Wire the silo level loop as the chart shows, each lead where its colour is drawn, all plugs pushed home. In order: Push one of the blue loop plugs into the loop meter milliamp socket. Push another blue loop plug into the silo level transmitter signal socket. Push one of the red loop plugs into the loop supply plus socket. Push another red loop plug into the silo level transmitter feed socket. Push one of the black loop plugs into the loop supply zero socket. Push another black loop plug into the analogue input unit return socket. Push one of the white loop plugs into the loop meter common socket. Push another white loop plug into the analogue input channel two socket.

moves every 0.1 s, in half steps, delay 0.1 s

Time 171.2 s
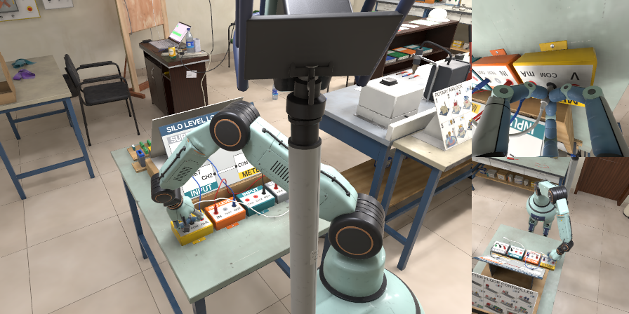C533 R454715473519590538403513519006t500486633i506503630m489507632e499596429

R501500502491500505500t500496500i504502500m497502500
R502494503485502506500
R504486503480502509500t500499500
R504482503475502512500i504503502m499500500
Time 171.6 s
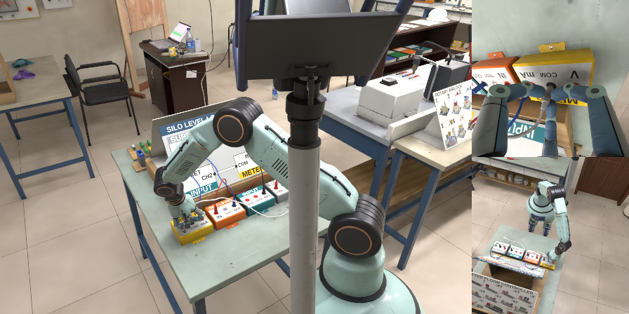C533 R454714473515595529402510518014t500482633i509505630m486509632e501595431

R504480503470502512500t500506500i499500503m504497500
R502480503473502513500
R502486503476502511500t500506500m504497500
R501492502485502506500t500505500i496498500m504497500
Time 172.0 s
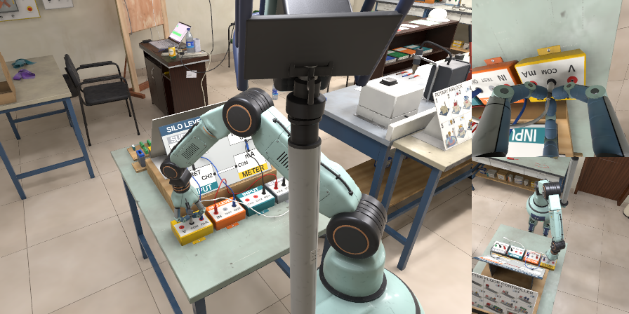C533 R454710473506599510402504518009t500487633i510505633m489507633e507591436

Rt500505500i496498500m504497500
R502502499t500505500i496498500m504497500
R502504499t500499499i496497500m501499499
R500510500t500504497i495497497m505496496
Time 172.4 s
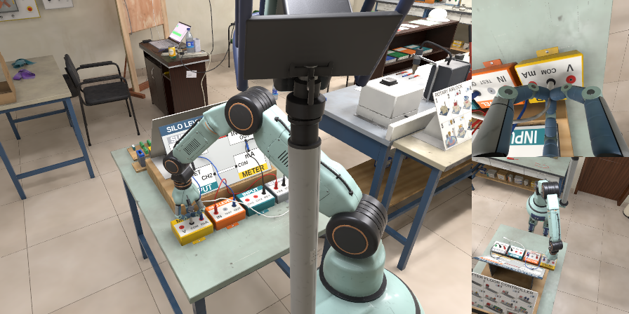C533 R454710473504600505402503519002t500491634i506504633m491506634e509590437

R500514500t500512492i486492488m515491488
R500518500t500519486i479489478m522487479
R503522501t500520485i477487475m524486476
R503524501
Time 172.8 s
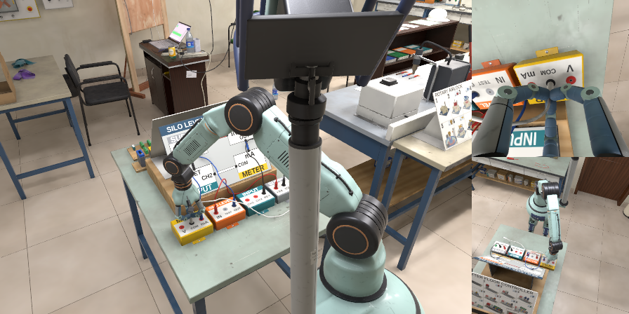C533 R454711473504600506402503519002t500491632i506504633m491506633e508591437

R500522500
hold
hold
R500516500t500517486i480488478m522486478
R500512500t500507493i491494489m511492489
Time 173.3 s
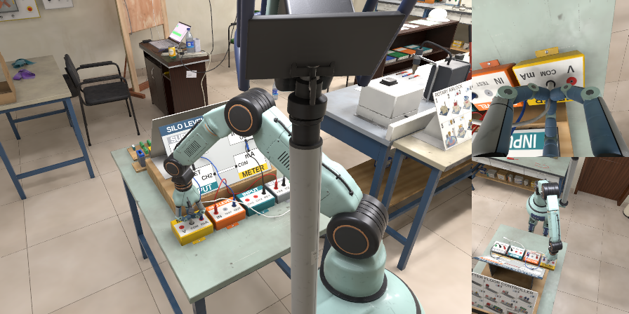C533 R454712473504600506402503519002t500491632i506504633m491506633e508591438

R500506500500500500500t500494500i505503498m497500498
R501500502t500490500i511506500m492504500
R501496502t500488502i513507501m491505501
R500494500t500492501i510505502m492504502
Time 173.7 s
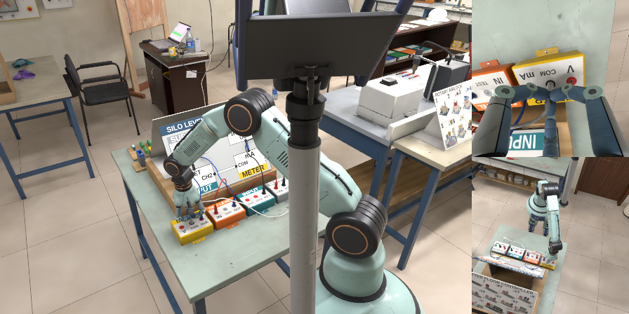C533 R454712474504600506402503519008t500487632i509505630m490506631e508591438

R497488495502500499500t500498500i504502501m497502501
R490480487503500498500i500500501
R478470473506500494500
R468460463508500493500i499500500
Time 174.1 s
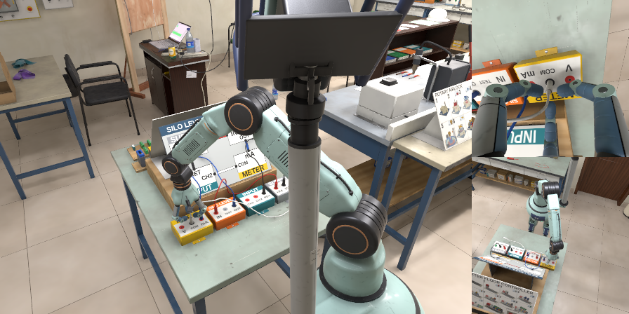C533 R454710473505600506402503519025t500480633i518510632m483510633e509590436

R464446460509500492500
R469432465509500491500m500499500
R480424472509498491500
R494422481509498491500
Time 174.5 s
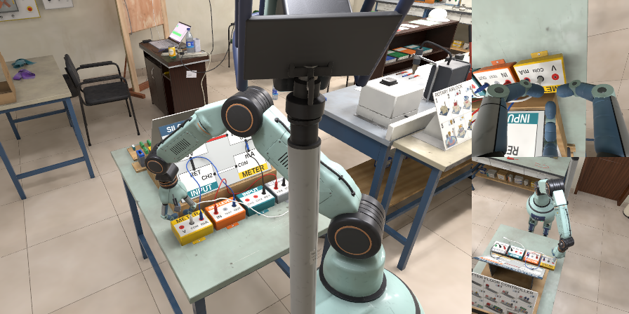C533 R447699465510599512402507519023t500480632i517510633m483510633e507587429

R519438494508496489500
R546458504503492489500
R572476515499490489500
R593486523498488488500
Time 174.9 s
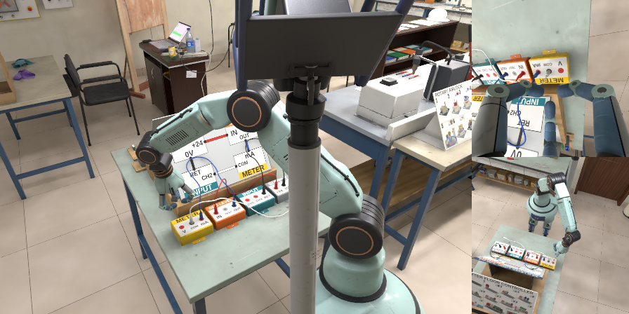C533 R451683463517597519402514516023t500480632i517510633m483509633e511580424

R601494528498486488500
R599498529498486488500
R598500532497486486500
R601502537497486486500
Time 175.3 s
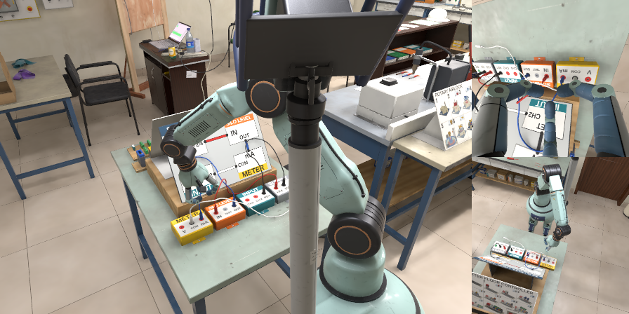C533 R472681468523595519403522506023t500480632i517510633m483509633e522572425

R598504539498486488500
R598504539499486487500
R597504538499486487500
R597506538497486486500
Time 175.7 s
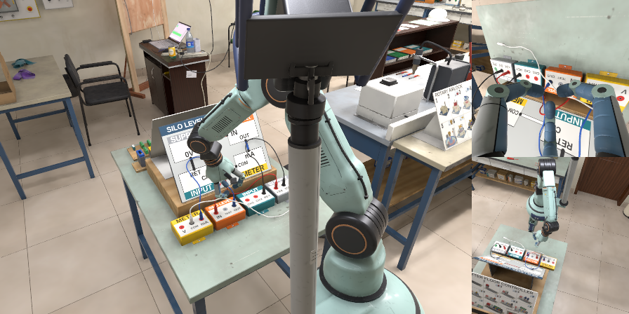C533 R494682477530593520405531494023t500480632i517510633m483509633e531568427

R595506539498488488500
R596506540498488488500
R596508540499486487500
R592514538499484487500
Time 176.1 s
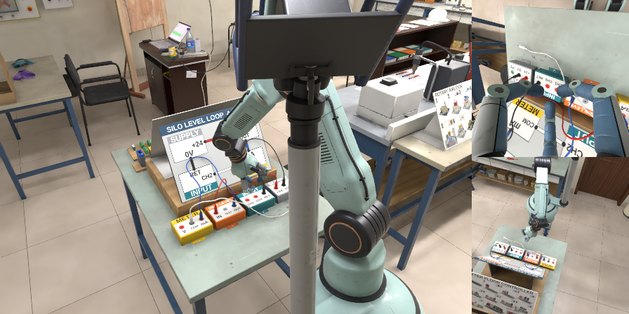C533 R516683486536591522410540484023t500480632i517510633m483509633e539566429

R590526539497484486500
R586540539497486486500
R577554535499484487500
R569566533499484487500
